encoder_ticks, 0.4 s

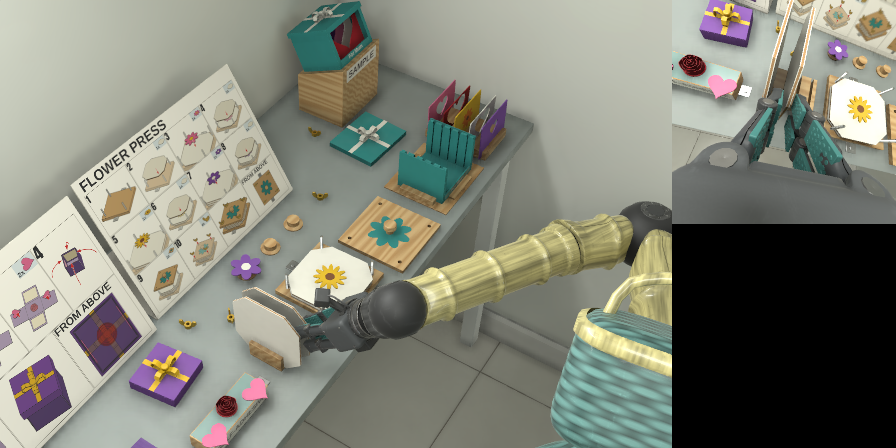R joints 79 42 99 132 47 78 65, 655 4 904, 61 31 -73, 45 -89 0, 15. Torso joints 540. Base. Camera -182 441 2143, 60 -35 -72, -50 -87 0
2951,2525,3180,3555,2587,2930,2787,15,540,0,0,2048

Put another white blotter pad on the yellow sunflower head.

2951,2525,3180,3556,2587,2930,2788,0,540,0,0,2048
